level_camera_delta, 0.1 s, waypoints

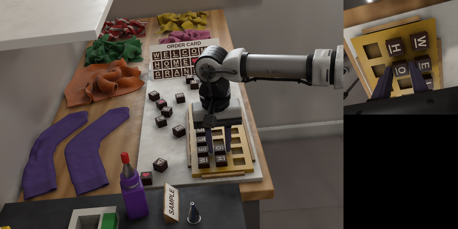R 39 628 818, 0 100 0, -100 0 1, 31. Camera 671, -7 54 84, 99 12 0

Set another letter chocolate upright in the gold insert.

R500495500
